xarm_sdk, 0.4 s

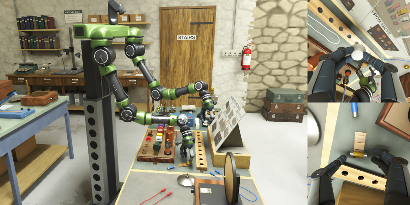R 590 -161 48, 0 0 -100, -65 76 0, 59, tips 0 -39 145, 12 38 147, -12 38 147. L 672 44 230, 0 0 -100, 77 -64 0, 18, tips 0 17 143, 12 -19 145, -12 -18 145. Base. Camera 845 -1455 801, -33 90 -29, 94 34 -1
right.set_servo_cartesian([589.9, -160.9, 48.0, -179.8, 0.1, -139.1])
right.set_gripper_position(401)
right.move_thumb(0.0, -38.8, 145.3)
right.move_index(11.5, 37.9, 146.5)
right.move_middle(-11.5, 37.6, 146.6)
left.set_servo_cartesian([671.9, 43.9, 229.7, -179.9, -0.1, 50.4])
left.set_gripper_position(121)
left.move_thumb(0.0, 16.6, 142.9)
left.move_index(11.5, -18.7, 145.3)
left.move_middle(-11.5, -18.3, 145.2)
base.move(0.0, 0.0, 0.0)

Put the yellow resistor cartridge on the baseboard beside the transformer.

right.set_servo_cartesian([590.5, -162.2, 37.7, -179.8, 0.1, -139.1])
right.set_gripper_position(399)
right.move_thumb(0.0, -37.4, 145.3)
right.move_index(11.5, 36.6, 146.5)
right.move_middle(-11.5, 36.3, 146.6)
left.set_servo_cartesian([671.5, 43.0, 229.6, -179.9, -0.1, 50.4])
left.set_gripper_position(22)
left.move_thumb(0.0, -7.0, 131.7)
left.move_index(11.5, 3.7, 135.6)
left.move_middle(-11.5, 2.6, 136.3)
base.move(0.1, 0.2, 0.0)
